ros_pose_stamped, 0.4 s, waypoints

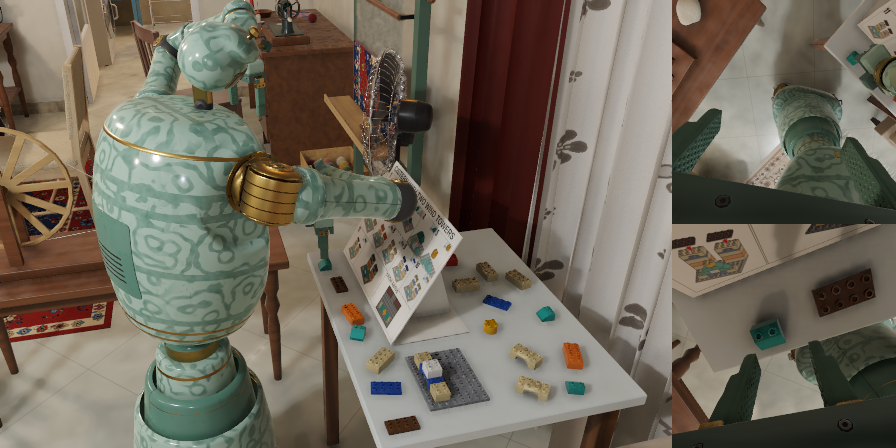R 420 12 70, 0 -2 -100, -54 -84 2, 45. L 351 220 429, 0 1 -100, 1 -100 -1, 110. Base. Camera -457 -1094 932, 56 67 -49, 76 -65 -1
right_pose: {position: {x: 0.4204, y: 0.0124, z: 0.0704}, orientation: {x: 0.960, y: -0.280, z: 0.001, w: 0.008}}
right_gripper: {position: 0.0455}
left_pose: {position: {x: 0.3513, y: 0.2201, z: 0.4290}, orientation: {x: -1.000, y: -0.003, z: -0.002, w: 0.004}}
left_gripper: {position: 0.1100}
base: {forward: 0.0000, left: 0.0000, turn_left: 0.000}

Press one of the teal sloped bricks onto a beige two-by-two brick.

right_pose: {position: {x: 0.4241, y: 0.0246, z: 0.0568}, orientation: {x: 0.974, y: -0.228, z: 0.001, w: 0.001}}
left_pose: {position: {x: 0.3512, y: 0.2200, z: 0.4290}, orientation: {x: -1.000, y: -0.002, z: -0.001, w: 0.004}}
base: {forward: 0.0000, left: 0.0001, turn_left: 0.000}
